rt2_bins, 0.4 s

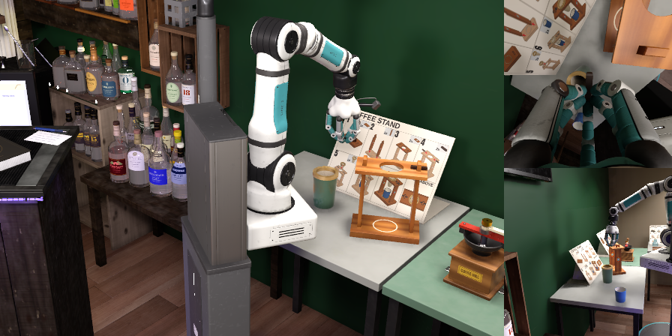R 403 242 280, 9 9 -99, -98 -16 -10, 12, tips 0 -17 146, 18 -5 145, 7 9 146, -8 11 145, -11 -3 146. Base. Camera -513 -1512 1110, 29 85 -43, 95 -32 1

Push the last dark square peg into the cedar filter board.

0 103 72 112 121 158 119 255 128 128 128 128 128 128 128 128 128 128 128 128 128 128 128 128 128 128
